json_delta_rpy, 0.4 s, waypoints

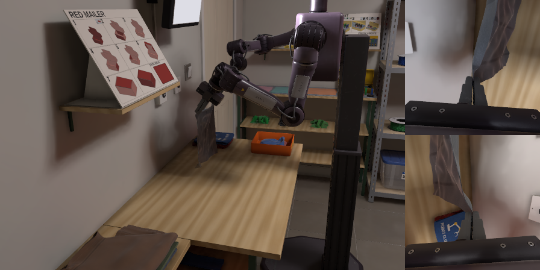R 522 -46 1101, 57 0 -82, 82 4 57, 2. L 520 217 1101, 57 1 -82, -82 2 -57, 2. Base. Camera 2 1700 1512, 30 -90 -32, -95 -31 -2

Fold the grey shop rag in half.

{"right": {"position": {"x": 0.2, "y": 0.2, "z": -0.1}, "rotation": {"roll": 0.1, "pitch": 0.3, "yaw": 0.0}, "grip": 0.01}, "left": {"position": {"x": 0.1, "y": 0.1, "z": 0.1}, "rotation": {"roll": 0.0, "pitch": -0.1, "yaw": 0.0}, "grip": 0.01}, "base": {"forward": 0.3, "left": 0.1, "turn_left": 0.0}}
